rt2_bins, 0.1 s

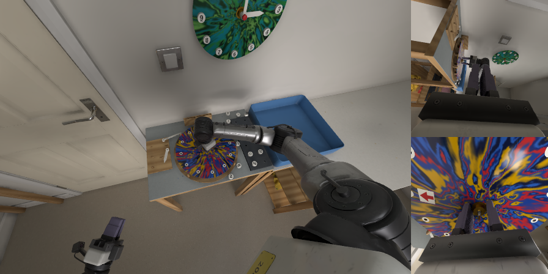R 447 -274 38, -1 -8 -100, -100 8 0, 28. L 418 163 118, 57 -82 2, -1 1 100, 8. Base. Head -43 59. Camera 209 -46 693, 37 -35 -86, -69 -73 0

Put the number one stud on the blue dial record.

0 127 126 138 130 128 127 178 128 128 128 128 128 128 231 128 128 128 128 128
